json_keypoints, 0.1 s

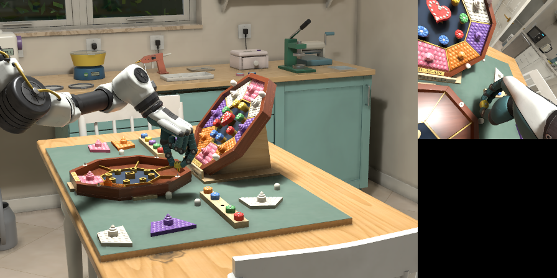R 375 -528 878, 0 0 -100, 36 -93 0, 14, tips 15 31 124, 24 60 126, 6 61 125, -10 41 57, -21 41 52. Base. Camera -989 -1455 1331, 83 51 -24, 52 -85 -2
{"arm": {"points": [375.4, -528.3, 998.3, 369.4, -512.6, 878.3, 381.4, -544.2, 878.3], "thumb": [14.7, 31.5, 124.5], "index": [24.2, 59.7, 126.0], "middle": [6.5, 60.9, 125.1], "ring": [-9.6, 41.1, 57.1], "little": [-21.5, 40.6, 51.9]}, "base": [0.0, 0.0, 0.000]}

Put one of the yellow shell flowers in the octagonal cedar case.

{"arm": {"points": [395.5, -478.8, 997.8, 391.9, -469.4, 877.8, 399.0, -488.1, 877.8], "thumb": [16.2, 43.9, 121.0], "index": [22.2, 50.7, 123.0], "middle": [6.2, 56.6, 123.1], "ring": [-10.6, 42.0, 56.2], "little": [-21.3, 41.1, 51.4]}}
